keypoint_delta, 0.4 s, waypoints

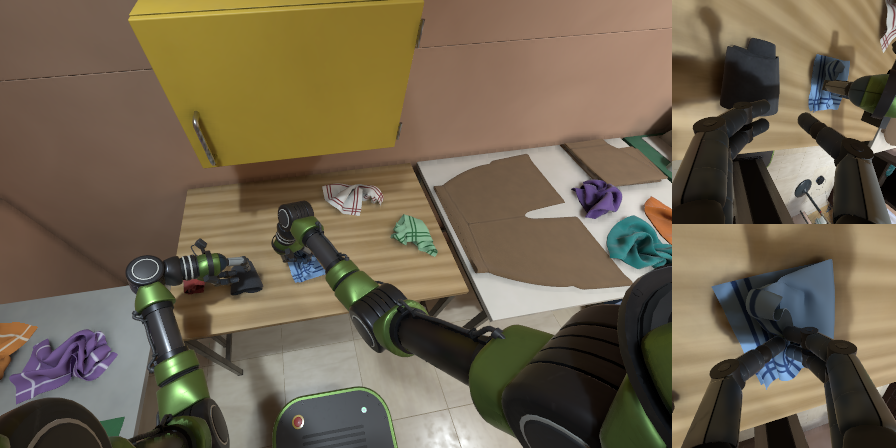R -111 843 458, 27 96 7, 93 -28 24, 0, tips 0 -7 143, 12 7 145, -12 8 145. L -275 754 368, 39 87 30, 82 -48 30, 31, tips 0 24 146, 12 -23 147, -12 -24 147. Base. Head -9 54. Camera 1654, 0 82 58, 100 0 0

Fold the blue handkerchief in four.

R499499500487503496513496503t500491503i500508502m500507502 L500500500504498501496502499t500499500i500500500m500500500 B500500500 E500500
